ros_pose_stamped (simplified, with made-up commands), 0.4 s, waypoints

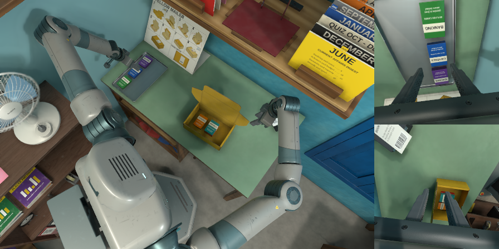R 680 65 254, -11 24 -97, -91 -41 0, 40. L 330 760 96, 32 11 -94, -35 94 0, 68. Base. Camera 166 -136 1369, 18 30 -94, 86 -52 0
right_pose: {position: {x: 0.6804, y: 0.0647, z: 0.2545}, orientation: {x: -0.832, y: 0.540, z: 0.110, w: 0.070}}
right_gripper: {position: 0.0398}
left_pose: {position: {x: 0.3297, y: 0.7603, z: 0.0962}, orientation: {x: -0.174, y: 0.970, z: 0.029, w: 0.170}}
left_gripper: {position: 0.0680}
base: {forward: 0.0000, left: 0.0000, turn_left: 0.000}

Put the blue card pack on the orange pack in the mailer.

right_pose: {position: {x: 0.6803, y: 0.0643, z: 0.2547}, orientation: {x: -0.832, y: 0.540, z: 0.110, w: 0.071}}
left_pose: {position: {x: 0.3281, y: 0.7689, z: 0.0217}, orientation: {x: -0.170, y: 0.970, z: 0.031, w: 0.170}}
base: {forward: 0.0000, left: 0.0001, turn_left: 0.000}
